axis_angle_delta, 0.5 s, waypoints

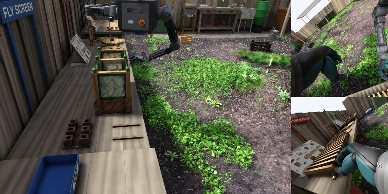R 250 184 751, -40 86 -31, 90 43 2, 17, tips 15 31 124, 24 63 126, 6 63 125, -10 40 66. L 439 229 1117, 0 0 -100, -49 87 -1, 44, tips 15 -17 124, 24 -76 125, 6 -77 126, -10 -40 66. Base. Camera -1870 -618 1481, 85 24 -47, 28 -96 2

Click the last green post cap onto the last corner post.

right position: -0.8 2.6 -0.9; rotation: 0.05 0.03 -1.00 12.2; gripper: 1.7; thumb: 0.0 0.0 0.0; index: -0.1 0.0 0.0; middle: 0.0 0.1 0.0; ring: 0.0 0.0 0.0
left position: 0.0 0.0 0.0; gripper: 4.4; thumb: 0.0 0.0 0.0; index: 0.0 -0.1 0.1; middle: 0.0 0.0 -0.1; ring: 0.0 0.0 -0.1
